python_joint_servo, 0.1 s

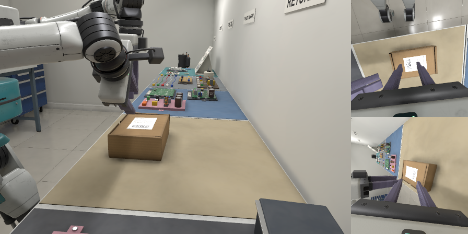R joints 84 32 -77 71 -50 69 26, 549 -10 180, -8 82 -57, 6 -57 -82, 50. L joints 111 22 -100 79 -71 92 61, 511 103 173, 0 2 -100, -9 100 2, 50. Torso joints 293. Base. Camera 762 -622 332, -15 94 -29, 98 17 4
right.servo_j([1.459, 0.553, -1.338, 1.233, -0.881, 1.207, 0.454])
right.gripper.move(0.050)
left.servo_j([1.933, 0.376, -1.754, 1.382, -1.244, 1.606, 1.073])
left.gripper.move(0.050)
torso.move(0.293)
base.move(0.000, 0.000, 0.000)

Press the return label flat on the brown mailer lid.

left.servo_j([1.942, 0.376, -1.748, 1.382, -1.235, 1.620, 1.074])
